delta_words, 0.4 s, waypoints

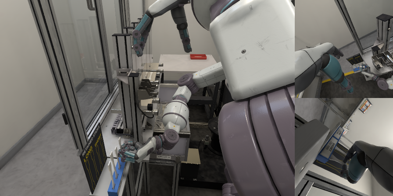R -149 612 591, -97 -12 22, -21 -8 -97, 0, tips 24 44 133, 27 69 135, 9 55 81. L 45 132 522, 0 100 0, 100 0 4, 119, tips 21 14 152, 30 -130 154, 6 -130 154. Base. Camera 984, -1 50 87, 100 3 0

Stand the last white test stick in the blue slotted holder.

R down 12t500503499i500498499m500500500 L right 0 B500500500
